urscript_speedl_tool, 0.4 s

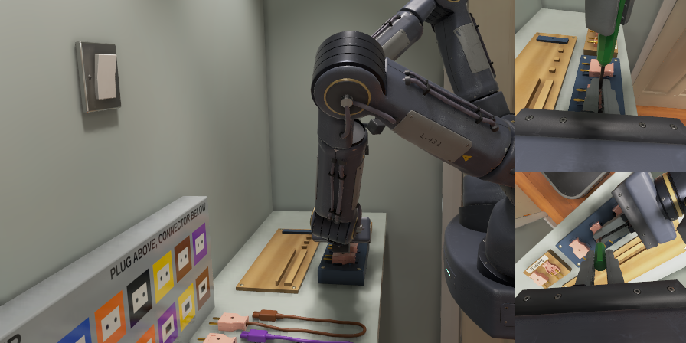R 173 255 1111, 0 100 1, -73 0 -68, 15. L 172 350 1107, 22 40 89, 97 0 -24, 4. Base. Camera 417, -1 18 98, 100 5 0

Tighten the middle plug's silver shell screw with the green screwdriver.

speedl(in_tool([0.000, 0.000, 0.000, 0.02, 0.00, 2.14]), a=5) # right
rq_move(255) # right
speedl(in_tool([0.000, 0.000, 0.000, 0.00, 0.00, 0.00]), a=5) # left
rq_move(241) # left
set_base([0.000, 0.000, 0.000])
